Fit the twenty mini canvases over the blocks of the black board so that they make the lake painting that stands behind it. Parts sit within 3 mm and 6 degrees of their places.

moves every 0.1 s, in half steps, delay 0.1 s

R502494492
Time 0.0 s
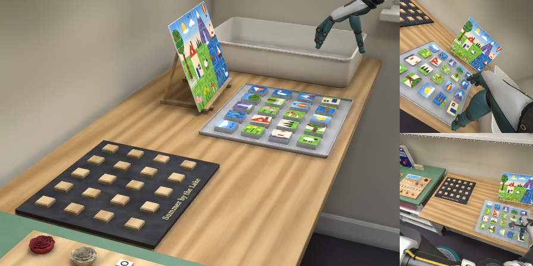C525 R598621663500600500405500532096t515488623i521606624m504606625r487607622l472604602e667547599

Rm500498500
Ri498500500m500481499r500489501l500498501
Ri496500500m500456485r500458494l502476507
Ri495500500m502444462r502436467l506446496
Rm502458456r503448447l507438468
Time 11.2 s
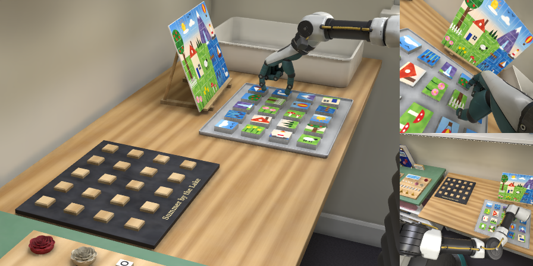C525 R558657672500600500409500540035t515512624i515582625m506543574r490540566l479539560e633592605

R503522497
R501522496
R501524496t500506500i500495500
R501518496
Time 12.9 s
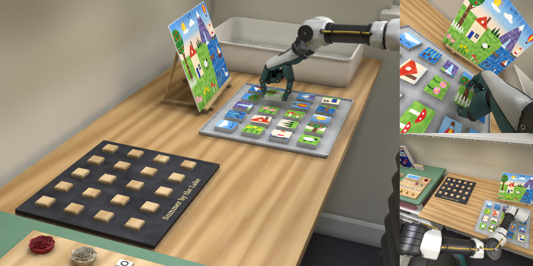C525 R557658671500600500409500540028t515517625i515577625m506544565r490540558l478540553e633593604

R443470430t500509499i501491499m500501498r500501499l500501499
R427482412l500501499
R417492401t501508499i501492499r500502499
R411494394
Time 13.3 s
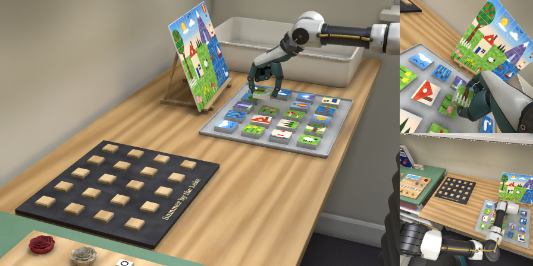C525 R546653657500600500408500540029t515517625i515577625m506545563r490541557l478542551e635596603

R411496394500498500500m500500501
R409496391
R412498396500498500500
R412498396
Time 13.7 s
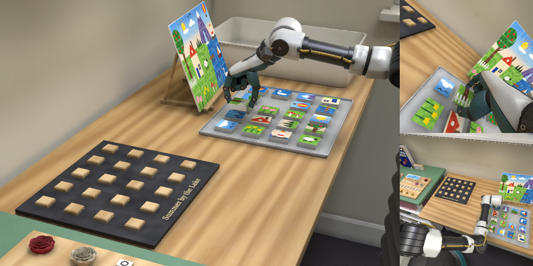C525 R528653635500600500408500539029t515517625i515577625m506545564r490543556l478542551e623609590

R411498394500498500500
R413496394
R413496394
R413496394500498502500
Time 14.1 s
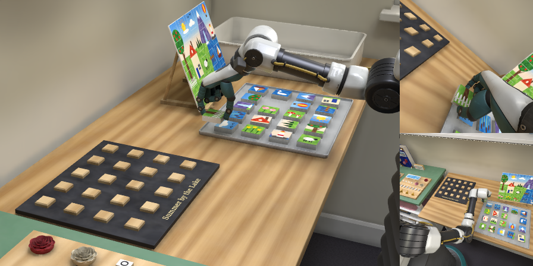C525 R510653614500600500408500538029t515517625i515577625m506545564r490543556l478542551e606616573

R413496394
R413496394
R411496394
R416496397502498500500
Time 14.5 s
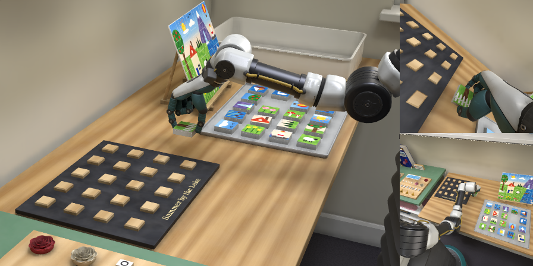C525 R492653593500600500407500537029t515517625i515577625m506545564r490543556l478542551e590615555

R424496407
R438496423500498500500
R456496444
R474496465
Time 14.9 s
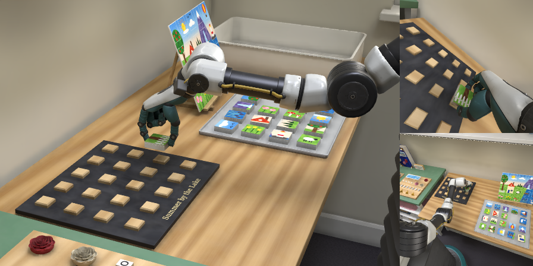C525 R477653575500600500407500536029t515517625i515577625m506545564r490543556l478542551e577607542

R488496483
hold
R500496498
hold
hold
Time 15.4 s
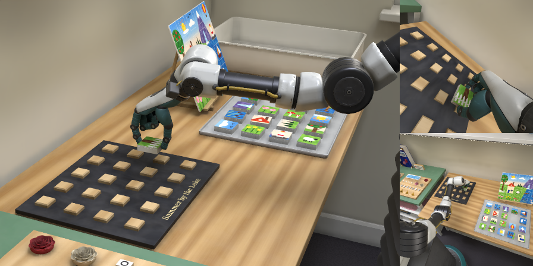C525 R475653572500600500407500536029t515517625i515577625m506545564r490543556l478542551e574604540

hold
B501503500
B502512500
B503525500
B504538499
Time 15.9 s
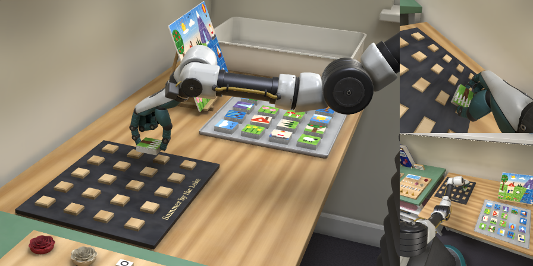C525 R474654570500600499407500536029t515517625i515577625m506545564r490543556l478542551e573604538

B506549499
B508557499
B508562499
B508564499
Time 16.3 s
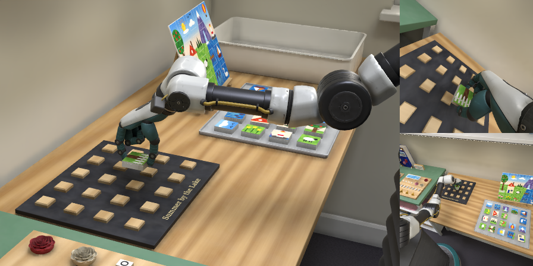C525 R467653548500600500407500536029t515517625i515577625m506545564r490543556l478542551e567604519

B508564499
B508560500
B507554500
B506544500
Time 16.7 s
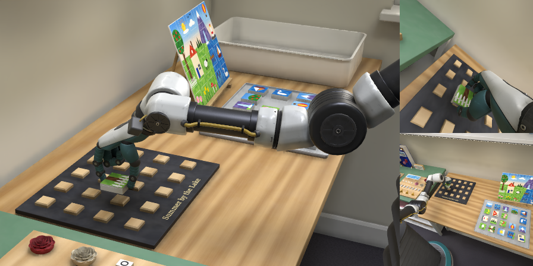C525 R459653524500600500407500537029t515517625i515577625m506545564r490543556l478542551e559604495

B504532499
B502519499
hold
hold
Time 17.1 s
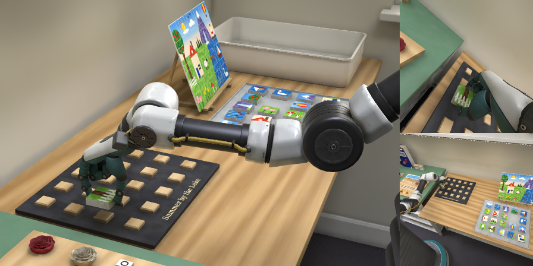C525 R455653512500600500407500537029t515517625i515577625m506545564r490543556l478542551e555604481

hold
hold
hold
hold
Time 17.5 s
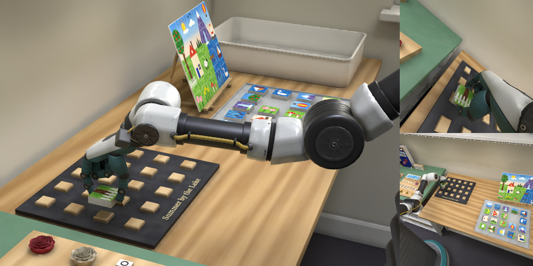C525 R456653514500600500407500537029t515517625i515577625m506545564r490543556l478542551e555604481

hold
hold
hold
R502496499
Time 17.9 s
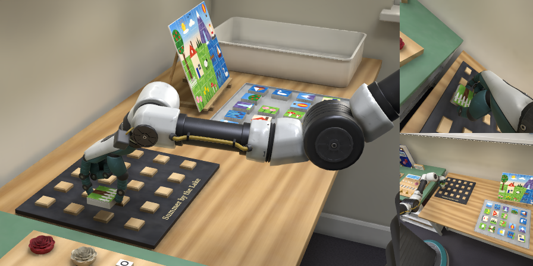C525 R455653513500600500407500537029t515517625i515577625m506545564r490543556l478542551e555604481

R501496496
hold
hold
hold
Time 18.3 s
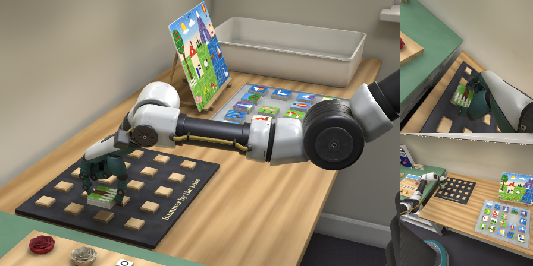C525 R455653513500600500407500537029t515517625i515577625m506545564r490543556l478542551e555604480

R499510498500500502500
R494522499
R496530499501500502500
R499526498
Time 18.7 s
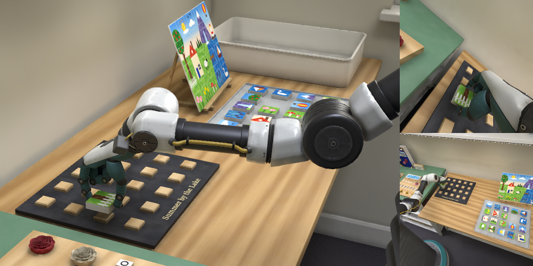C525 R454657513499600500407499537029t515517625i515577625m506545564r490543556l478542551e554604481

R503528497t501509499i500491499m500500499
R503524497t501507499i500493499
R502518499t500502500i500498500m500500499
R502510499t500499500i501501500m500500501
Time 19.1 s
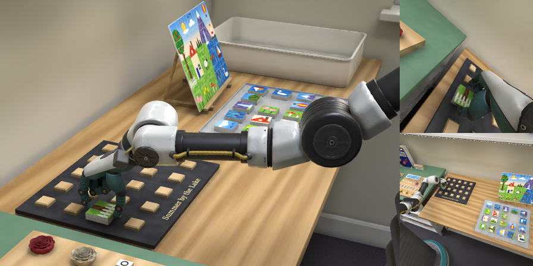C525 R454663513498600500407498537029t515517625i515577625m506545563r490543556l478542551e554603481

Rt500497500i501503500m500500501
Rt500496500i500504500
Ri500503500
Rt500497500i500501500m500499503r500498502l500499501
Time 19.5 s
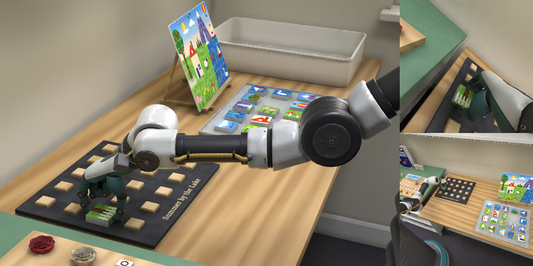C525 R454664513498600500407498537035t515513625i515581625m506545564r490543556l478542551e554603481

Rt500499500m500500506r500499504l500499503
R502490499m500500506l500499503
R502482499m500500506r500499506l501498506
R502470499m500499505l501499503
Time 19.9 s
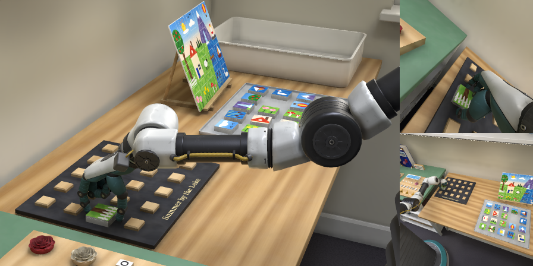C525 R454663513498600500407498537036t515512625i516582625m506544570r490541560l478541554e554603481

R501464496r500499505l500500503
R509460504500504500500r500500502l500500502
R523464516500508500500r500500502
R546472538500516500500
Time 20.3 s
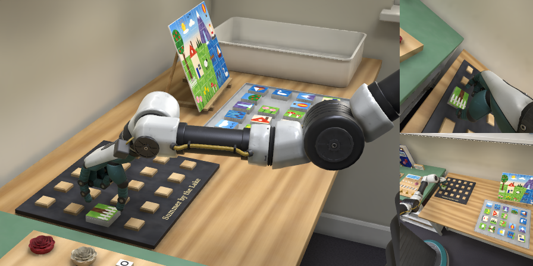C525 R456657514498600500408498538036t515512625i516582625m506543574r490540565l478540558e555604481

R569486556500524500500l501500501
R589494575500530498500
R600498586500536498500
R606496590500538500500
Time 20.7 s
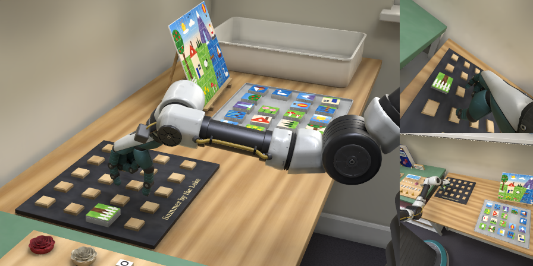C525 R470654527499600501416499554036t515512625i516582625m506543574r491540566l479539559e564613484

R611498593500540500500
R611496593500538498500
R609496593500538498500
R607496592500538498500
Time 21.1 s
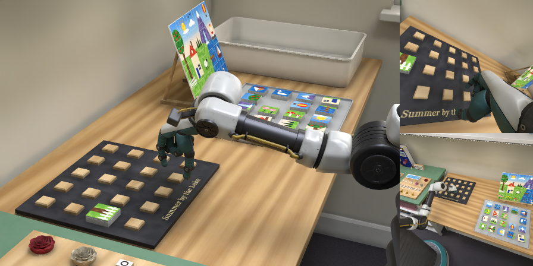C525 R492654546499600501433499574036t515512625i516582625m506543574r491540566l479539559e580620495

R609498593500540500500
R609496593500540500500
R611496593499540498500
R609494593500538498500
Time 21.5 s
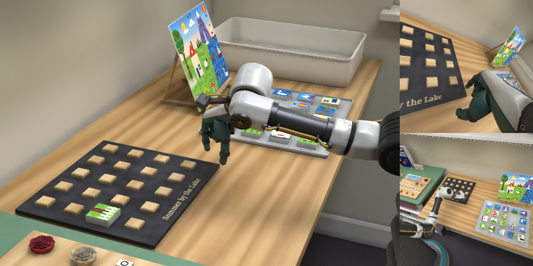C525 R513654566499600501457499590036t515512625i516582625m506543574r491540566l479539559e596621509

R607496592500538500500
R609498593500538500500
R607496592500538498500
R607496592500538498500
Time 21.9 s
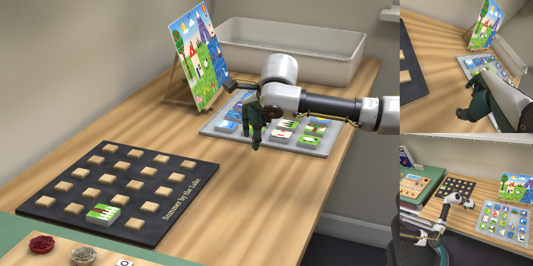C525 R535655585499600500482500598036t515512625i516582625m506543574r491540566l479539559e613614526

R607496592500540500500
R607496592500540500500
R607496592500538500500
R604500589500538498500
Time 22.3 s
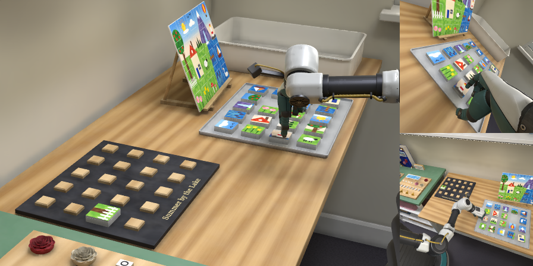C525 R557655605499600500510500600036t515512625i516582625m506543574r491540566l479539559e625600539

R596508579500534498500
R580516567500528500500
R560520550500520500500
R536518529500514500500
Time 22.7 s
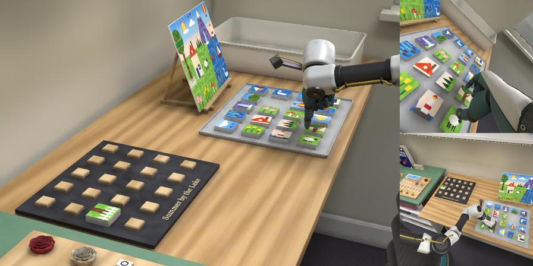C525 R575657621499600500531501595036t515512625i516582625m506543574r491540566l479539559e629591545

R518512511500508498500
R506502501
hold
hold
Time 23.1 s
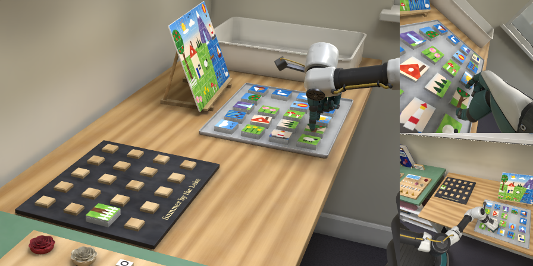C525 R579660624500600500536500593036t515512625i516582625m506543574r491540566l479539559e627593544

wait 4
R501504496
R503514497502500500500
R503524497
R501524496t500505500i500495500
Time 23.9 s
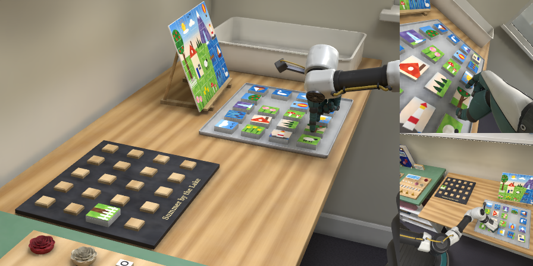C525 R579662624500600500536500593036t515512625i516582625m506543574r491540566l479539559e626594543

R499518496
hold
R500498498t500503500i500496500
Rt501514498i501486498m500500498r499500498l500500498
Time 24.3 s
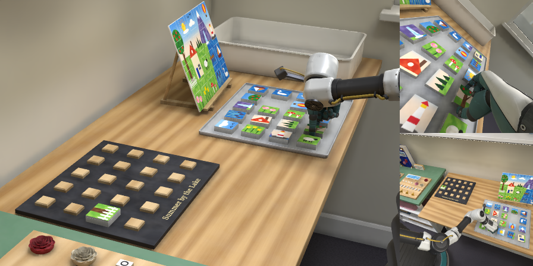C525 R579666624500600500536500593031t515515625i516578625m506543574r491540566l479539559e624598541

Rt501523495i502477495m500500497r500500497
Rt501524495m500500497l500500497
Rt501521496i502479496m500500497r500500497
R501490496t501515497i501484497m500500497r500500497l501501498
R501482496t501512498i501487498m500500497l501501498
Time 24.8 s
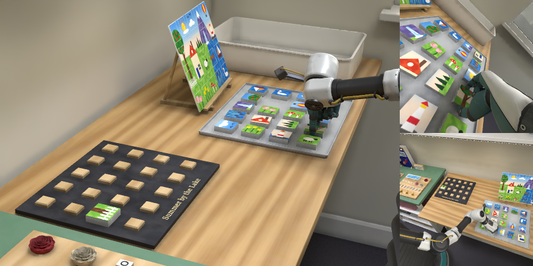C525 R579666624500600500536500593028t515517624i515576625m506543570r490540562l479539556e624598541

R500470498t501510499i501489499m500500497r500500497l500501498
R500462498t500509499i501491499m500500497l500500498
R489456493500496500500t500508499i501492499m500500497r500500497l500500498
R473454485500488500500t500507499i501493499m500501498r500501498l500501498
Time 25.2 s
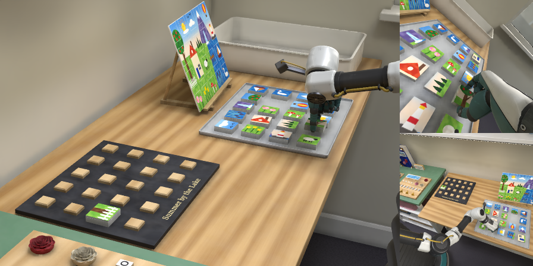C525 R579661624500600501536499593029t515516624i515576626m506543566r491540559l479540554e627594543

R447458475500476500500i501494499l500501499
R422468466500464500500t500506499m500501501r499502500
R401482457498454500500t500508499i500492499l500500501
R386492452500450500500t501510499i501490499m500501500r499501500l501500500
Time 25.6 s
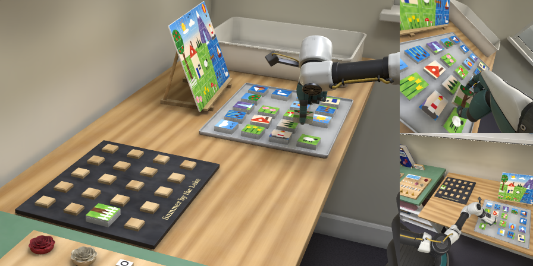C525 R567654619500600501518500598030t515516624i515577625m506544565r490541558l479541552e628591545

R377496447500446500500t501512498i501488498m500500498r500501499l500500499
R375498447500444500500r500501498
R382496451500446500500t501511499m500500498
R394496454500452500500i501490499
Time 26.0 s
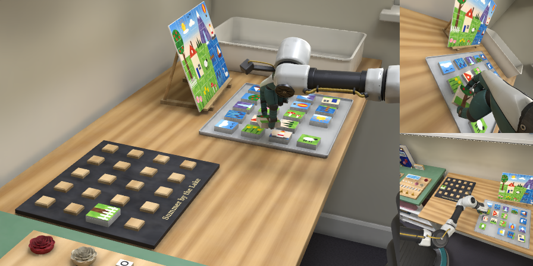C525 R542653609500600500480500598029t515516624i515576625m506545564r490542557l478541552e617601539

R411496460501458502500
R435496470502468500500
R459496482500480500500t501509499i501490499
R480496491500490500500i500491499
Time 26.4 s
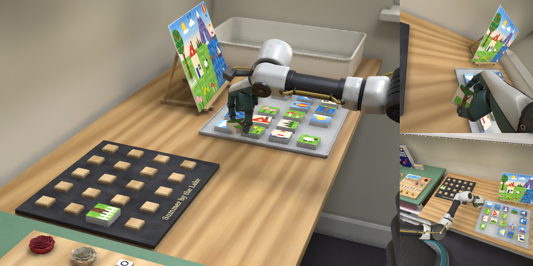C525 R526653601500600501455500589029t515517624i515577626m506545563r490543556l478541551e605606533

R493498494t500508499
Rm500500501
Rt500507499i501492499r500500501
Ri501493499m500499502l501500501
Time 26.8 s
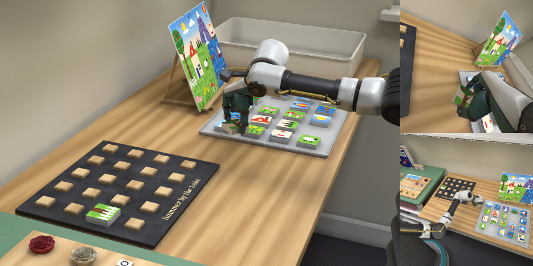C525 R524654601500600500452500588030t515516624i515577626m506545563r490543556l478541551e602607532

Rt500506499
Rr500500501 B500500501
Rt500509499i501492499 B500499506
Rt500511499i501490499 B499498517
Rm500501499r500500499l500500499 B498496530
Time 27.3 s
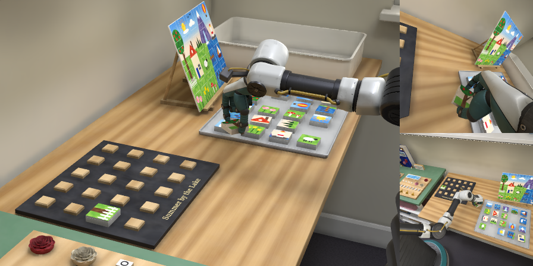C525 R523653600500600500452500588030t515516624i515576625m506544565r490542558l479541552e602607532

Rt501511499m500501498r500501498 B497495542
Rt501510499 B497493552
Rt501509499i501491499 B496492562
R500496498t501508499i501492499 B496491570
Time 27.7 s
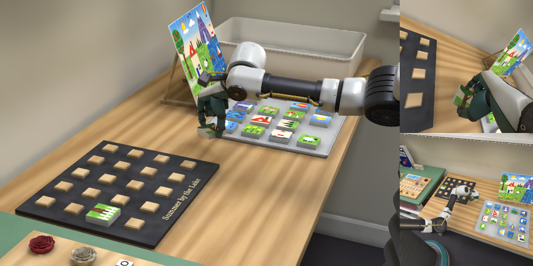C525 R506654591500600500442500582029t515516624i515577626m506545563r490543557l478541551e592607533

Rt501507499m500500501r500499501 B496491575
Ri501493499l500500501 B496490578
Rt500507499m500499502 B495490580
Ri500492499 B495490578
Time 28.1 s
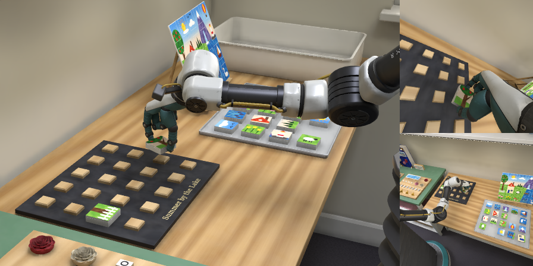C525 R476653569500600500426500567030t515516624i515577626m506545564r490542557l478541552e572607530

Rt500510499i500490499 B495490576
Rm500501499r500501499l501500499 B496491570
Rm500501498 B497492564
Rt501509499 B497493554
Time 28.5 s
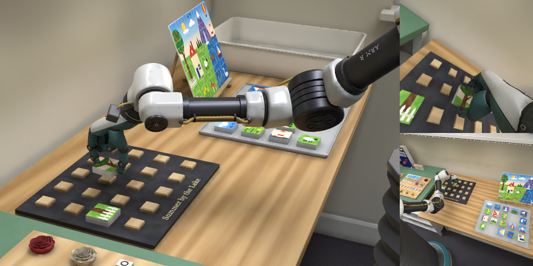C525 R451653539500600500413500549029t515516624i515576626m506544565r490542557l478541552e554607523

Rt500508499i501492499 B497494544
Rt500507499i501493499m500500501l500500501 B498496533
Rt500506499i501494499m500499502r500499501 B499497520
Rm500499503r500499502l500500502
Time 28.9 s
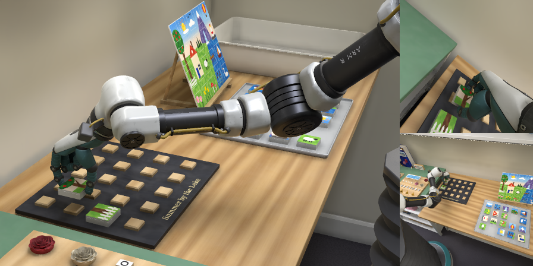C525 R439654519500600500407500537030t515516624i515577626m506545563r490543557l479541551e543607517

hold
Rt501509499i501491499
Rt501512499i501489498m500501499r499500499l500500499
Rm500501498r499501498
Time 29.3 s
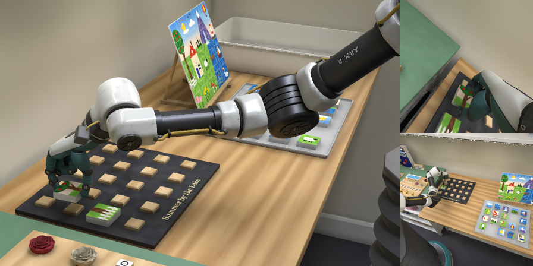C525 R438654517500600500407500536030t515516624i515576625m506544566r490542559l478541553e542607516

Rm500501497l500500498
Rr500501498
hold
Rt500510499i501490499
Ri501491499l500501500
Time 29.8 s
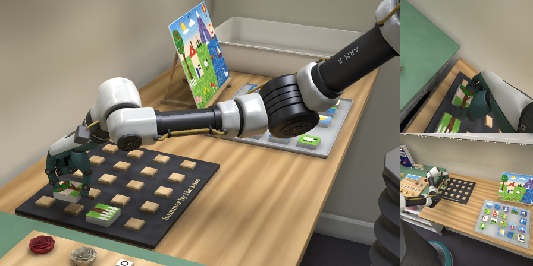C525 R438654517500600500407500536030t515516624i515576625m506545563r490543556l478541551e542607516

Rt500509499
Rt501509499
Rl501500500
Ri501491499
hold
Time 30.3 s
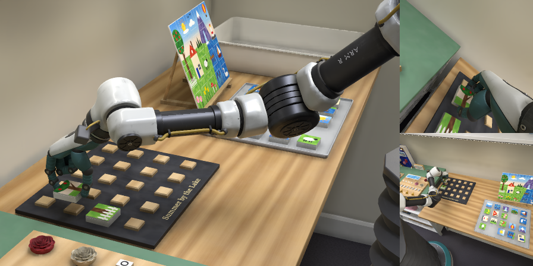C525 R438654517500600500407500536030t515516624i515576625m506545563r490543556l478542551e542607516

hold
R505510505500502500500
R505522512500504500500
R506530510
R503526503500502502500
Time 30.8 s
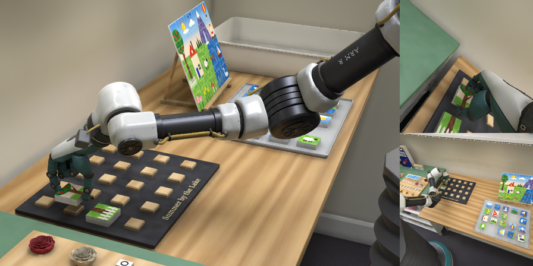C525 R438657519500600500407500537030t515516624i515577625m506545563r490543556l478542551e543607516

R503526497
R503524497t501507499i501493499
R502518499t500502500i500498500
R500508500500500500500t500499500i500501500
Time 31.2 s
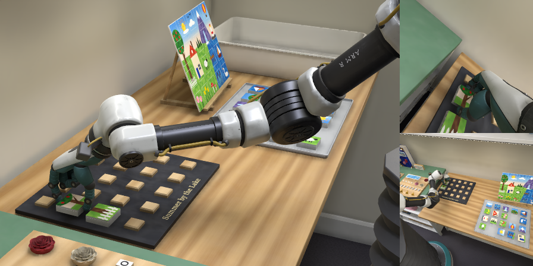C525 R438663519499600500407499538030t515516624i515577625m506545563r490543556l478542551e543609514

R502502499t500497500i500503500
hold
hold
Rm500500501r500500501
